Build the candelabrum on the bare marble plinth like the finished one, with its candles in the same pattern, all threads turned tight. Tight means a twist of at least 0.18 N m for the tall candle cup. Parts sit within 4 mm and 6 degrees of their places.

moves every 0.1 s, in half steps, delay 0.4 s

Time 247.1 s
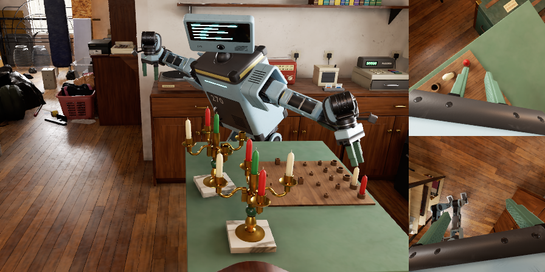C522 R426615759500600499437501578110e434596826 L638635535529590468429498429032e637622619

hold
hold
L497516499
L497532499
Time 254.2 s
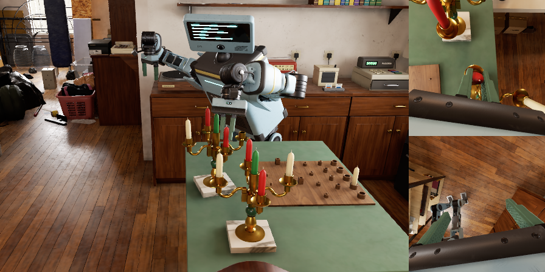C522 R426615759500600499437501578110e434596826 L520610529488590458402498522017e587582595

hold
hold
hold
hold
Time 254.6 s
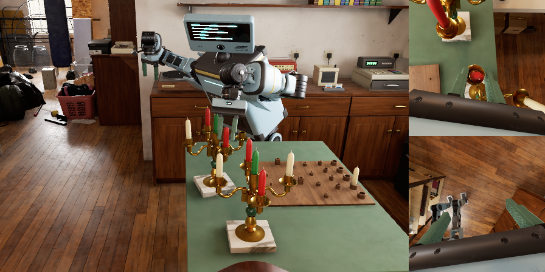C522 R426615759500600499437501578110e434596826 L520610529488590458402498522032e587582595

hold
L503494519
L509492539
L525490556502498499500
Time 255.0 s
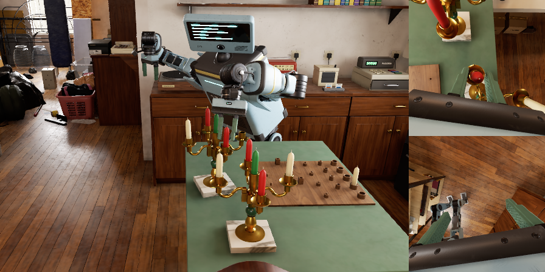C522 R426615759500600499437501578110e434596826 L520610529488590458402498522032e587582595

L542494561503494501500
L570504547504488499500
L595518528509482499500
L608526515509478499500
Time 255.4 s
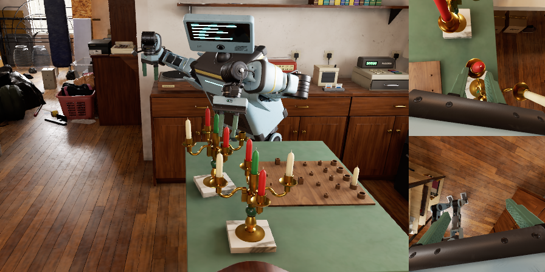C522 R426615759500600499437501578110e434596826 L521609535489590458402498522032e590582595

L612528510509476499500
L611528508509478499500
L608528508509478499500
L608528508509476499500
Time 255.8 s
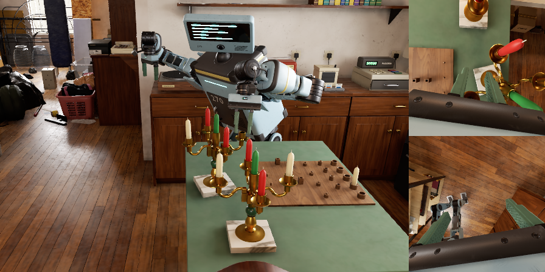C522 R426615759500600499437501578110e434596826 L538611544493592461401497511032e604587598

L610526507507476500500
L611526508507478500500
L609526509510478501500e543550532
L608528508510476501500e535544532
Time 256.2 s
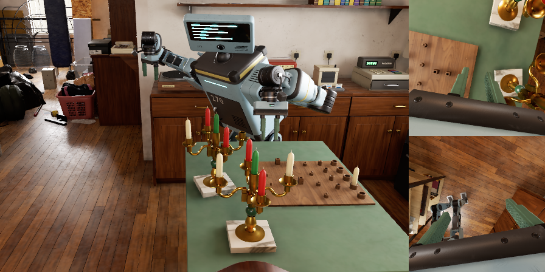C522 R426615759500600499437501578110e434596826 L562617546499594466400497494032e618598603

L608528508507476500500e535540535
L608526508506478501500e537528538
L609526509508478502500e539514541
L609526509508476502500e531514537
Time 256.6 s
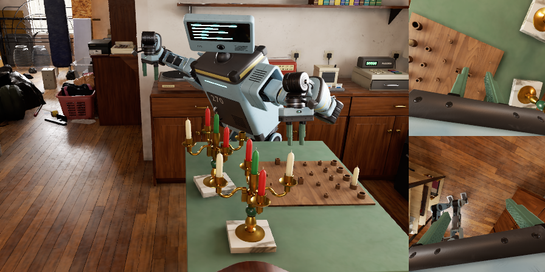C522 R426615759500600499437501578110e434596826 L583622547503596471402497479032e628610609

L608526508507476503500e528514535
L607528506507478503500e531502540
L608528508507478503500e534484540
L599524509506480501500e530472535
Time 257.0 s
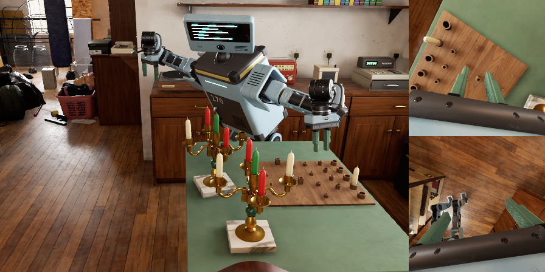C522 R426615759500600499437501578110e434596826 L610629550506598479408497460032e636617618

L586526508506482501500e525470531
L555526504503488501500e516482521
L523526502500494500500
L504518499
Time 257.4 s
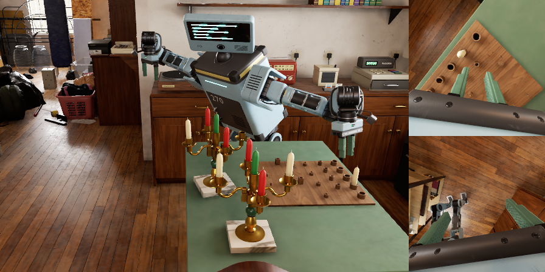C522 R426615759500600499437501578110e434596826 L633635551507599485417497445032e643617626

L500506500
hold
hold
L497514499
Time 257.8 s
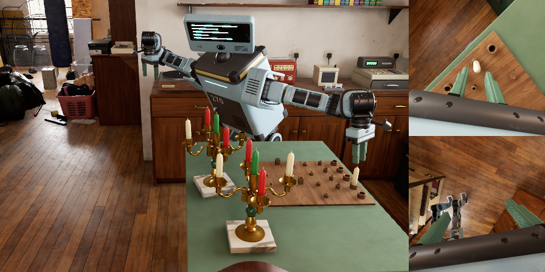C522 R426615759500600499437501578110e434596826 L643640552507599487421498439032e647613631

L496528498502502499500
L498534497
L499532498
L500532500
L500530500
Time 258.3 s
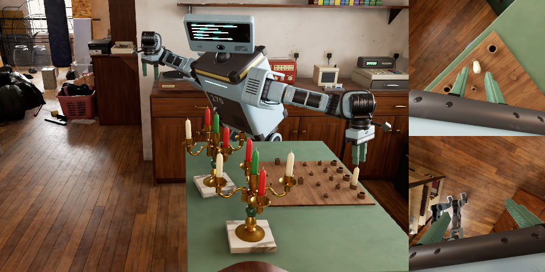C522 R426615759500600499437501578110e434596826 L643642552507599487421498439032e647614631

L500530500
L500530500
L500524500
L500518500
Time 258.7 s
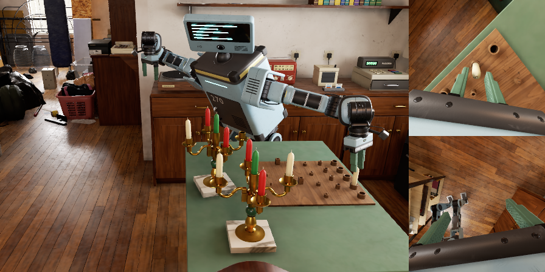C522 R426615759500600499437501578110e434596826 L643649552508599488420499439032e647615632

hold
L500502500
L500500500501500502480
hold
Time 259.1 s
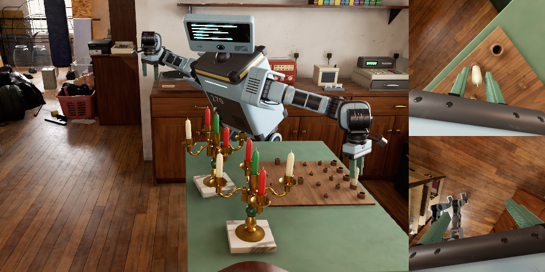C522 R426615759500600499437501578110e434596826 L643655552508599488421499439032e648617633

L500500500500500500500
hold
hold
hold
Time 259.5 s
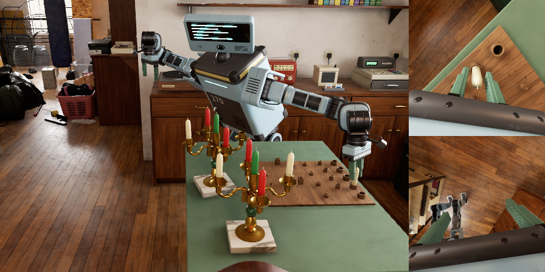C522 R426615759500600499437501578110e434596826 L643656552507599488421498439028e648617633

L500482500
L500460500
L496444501
L488436500497498499500
L467434500492494498500e498484494
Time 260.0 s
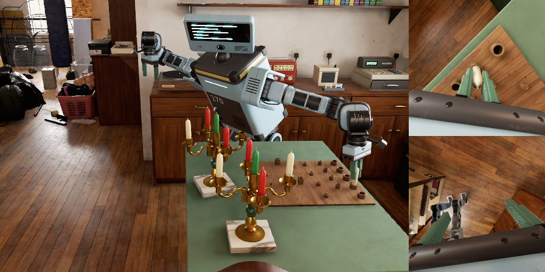C522 R426615759500600499437501578110e434596826 L643656552507599488421498439017e648617633

L443436501486492500500
L419446501477490505500
L403454502469488511500
L396458502468488516500
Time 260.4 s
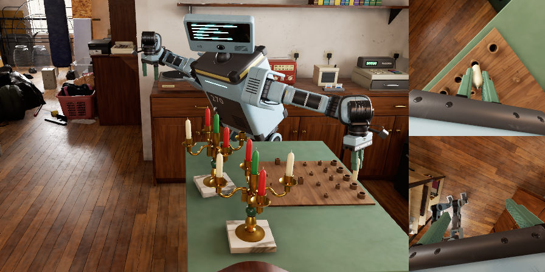C522 R426615759500600499437501578110e434596826 L642645552507599487421498439017e647615632

L394460503472488523500
L392460504480488528500
L391458505487490530500
L393460508495492529500
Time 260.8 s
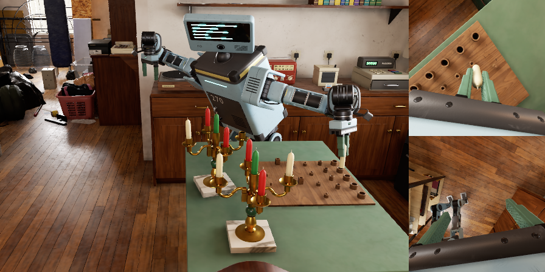C522 R426615759500600499437501578110e434596826 L625633552506596471426485434017e647616632

L394462510504492528500
L395462512513490523500
L398462512517490515500
L399462514522490505500
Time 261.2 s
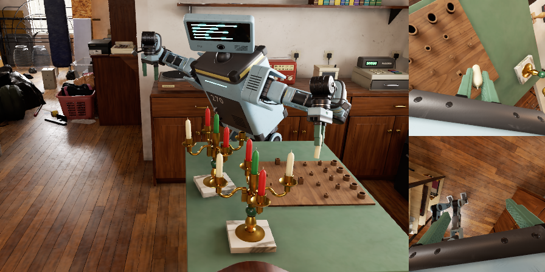C522 R426615759500600499437501578110e434596826 L602624553492589456438461432017e645618629

L400462516525490498500
L401462517527488490500
L407464516526488485500
L428474511520492487500
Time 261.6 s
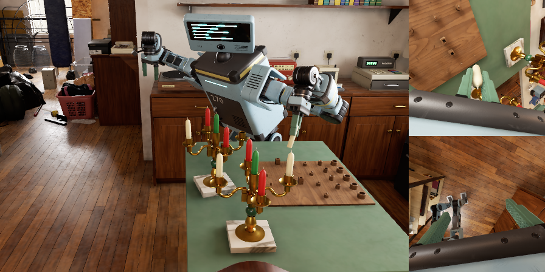C522 R426615759500600499437501578110e434596826 L579615555480590461449457425017e637612617

L455482508512494490500e451456480
L470486505508494490500e468456492
L472484504506494491500e467456493
L467486505509496492500e465458494
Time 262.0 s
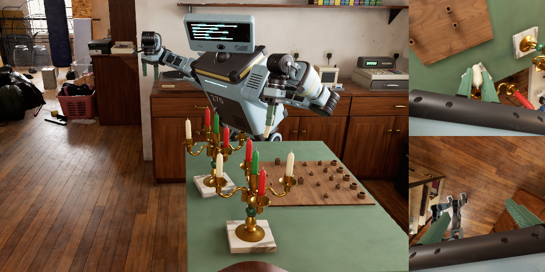C522 R426615759500600499437501578110e434596826 L558607559488597479454476415017e619599603

L458486506509494489500e456450495
L445484508508492487500e440438496
L446490509507492488500e442444500
L470506505e471474500
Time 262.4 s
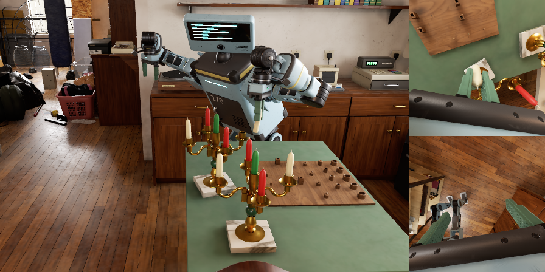C522 R426615759500600499437501578110e434596826 L549603560497599486457486411017e609589599

L491516501e494496499
hold
L502502499500500500500
hold
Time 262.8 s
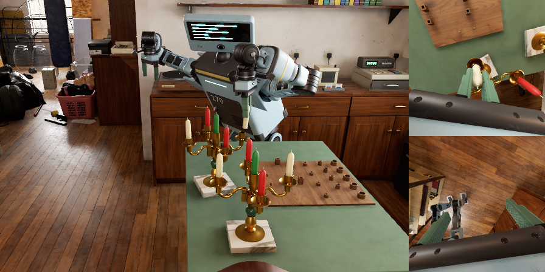C522 R426615759500600499437501578110e434596826 L540601562505600493460495409017e598577599

L498500501
L500502500
L500506500
L500510500e504496502
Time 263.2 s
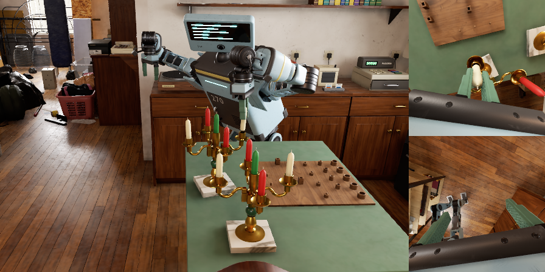C522 R426615759500600499437501578110e434596826 L538603562506600493461496408017e598577599

L500512500e505494504
L500510500e505494504
L500512500e504498502
L500514500e503498501
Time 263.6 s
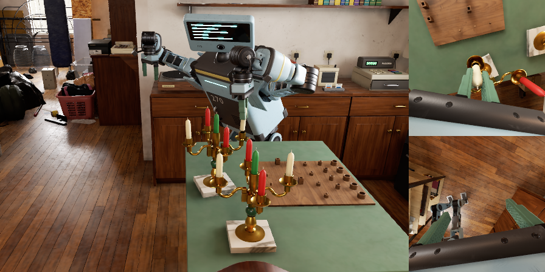C522 R426615759500600499437501578110e434596826 L537603562506600493461496408017e598577599

L498518501e503500501
L498518501e503500501
L500516500
L499510498
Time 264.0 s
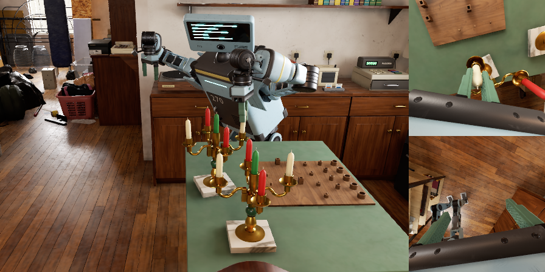C522 R426615759500600499437501578110e434596826 L537606562506600493461496408017e599576599

L497506499
hold
hold
hold
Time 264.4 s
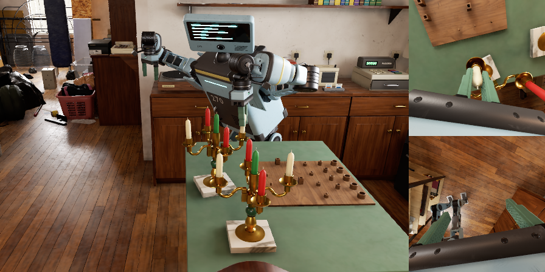C522 R426615759500600499437501578110e434596826 L537609562507600493461496408017e600576600

L500502500500500500515
hold
hold
hold
L500498500
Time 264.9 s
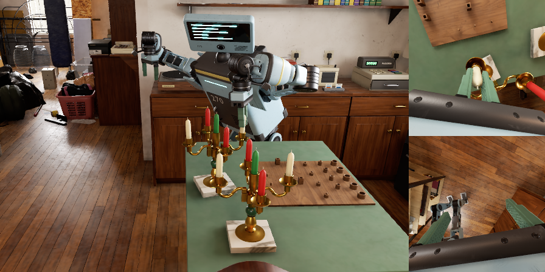C522 R426615759500600499437501578110e434596826 L537610562507600493461497408017e599576600

hold
hold
hold
hold
